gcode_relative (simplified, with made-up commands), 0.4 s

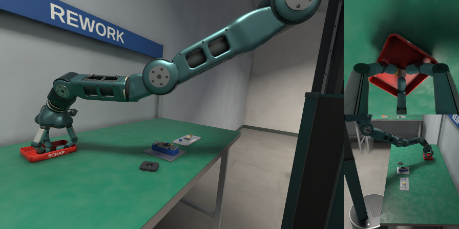R 729 12 808, 15 1 -99, -90 41 -14, 23, tips 0 -20 136, 16 9 136, -18 10 137. Base. Camera 270 466 1036, 14 -98 -15, -99 -15 7

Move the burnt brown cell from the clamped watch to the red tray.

G91 G1 X0.1 Y0.3 Z-0.9 A-0.2 B0.2 C0.0 S27.6
M100 (thumb) 0.0 -4.3 1.2
M100 (index) 4.9 3.0 1.9
M100 (middle) -4.2 3.1 2.2
